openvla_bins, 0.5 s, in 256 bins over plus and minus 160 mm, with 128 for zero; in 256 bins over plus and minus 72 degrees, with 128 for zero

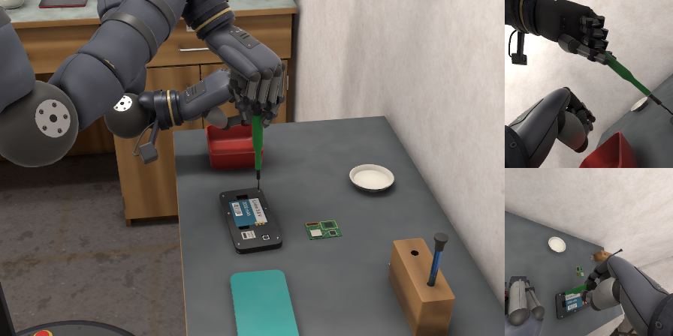R 7 -73 951, 0 89 45, 90 20 -39, 3, tips 16 35 124, 16 59 125, 6 45 63, -10 43 56, -22 42 50. L 20 -87 1079, 85 30 43, -50 68 53, 0, tips 21 -44 80, 18 -48 125, 6 -43 74, -10 -40 67, -22 -39 60. Base. Camera 1489, -1 -83 -56

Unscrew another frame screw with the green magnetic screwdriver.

128 130 129 128 128 128 0 128 128 128 128 128 128 128 128 128 128 128 128 128 128 128 128 128 128 128 128 128 0 128 128 128 128 128 128 128 128 128 128 128 128 128 128 128 128 128 128
